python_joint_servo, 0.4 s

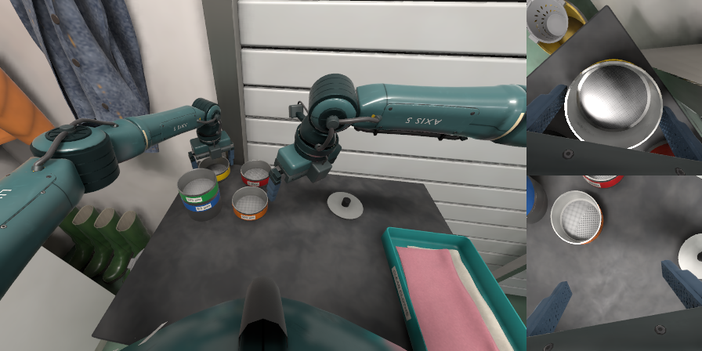R joints 98 34 -92 115 -94 80 -129, 429 -70 169, 21 12 -97, 50 -86 1, 110. L joints 84 12 -98 41 -93 76 -120, 644 166 37, 10 7 -99, 50 -87 -1, 110. Torso joints 400. Base. Head 0 43. Camera 112 0 493, 73 0 -68, 0 -100 0
right.servo_j([1.717, 0.596, -1.614, 2.002, -1.637, 1.404, -2.251])
right.gripper.move(0.110)
left.servo_j([1.463, 0.213, -1.716, 0.712, -1.626, 1.328, -2.097])
left.gripper.move(0.110)
torso.move(0.400)
base.move(0.000, 0.000, 0.000)
head.move(0.000, 0.752)

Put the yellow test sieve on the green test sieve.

left.servo_j([1.456, 0.217, -1.720, 0.722, -1.634, 1.311, -2.088])
left.gripper.move(0.070)
head.move(-0.002, 0.750)
